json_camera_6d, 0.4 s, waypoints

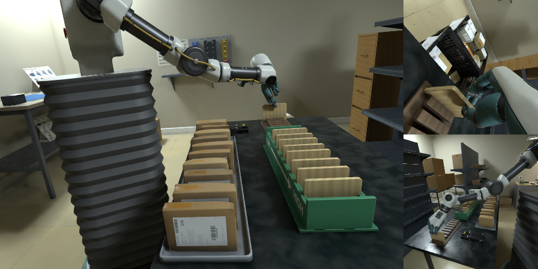R 328 -138 1157, 50 83 24, 8 -32 94, 6, tips 15 35 125, 24 56 126, 7 56 125, -10 40 66, -21 39 59. Base. Camera 1093, -9 -95 -31
{"arm": {"position": [0.328, -0.138, 1.157], "rotation": [-0.864, 0.450, 0.223, 0.078, -0.319, 0.944], "gripper": 0.006, "thumb": [0.015, 0.035, 0.125], "index": [0.024, 0.056, 0.126], "middle": [0.007, 0.056, 0.125], "ring": [-0.010, 0.040, 0.066], "little": [-0.021, 0.039, 0.059]}, "base": [0.000, 0.000, 0.000]}

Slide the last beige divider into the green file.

{"arm": {"position": [0.327, -0.141, 1.156], "rotation": [-0.865, 0.450, 0.223, 0.078, -0.319, 0.945], "gripper": 0.000, "thumb": [0.017, 0.051, 0.120], "index": [0.022, 0.050, 0.123], "middle": [0.006, 0.050, 0.122], "ring": [-0.010, 0.040, 0.062], "little": [-0.021, 0.039, 0.056]}, "base": [0.000, 0.000, 0.000]}
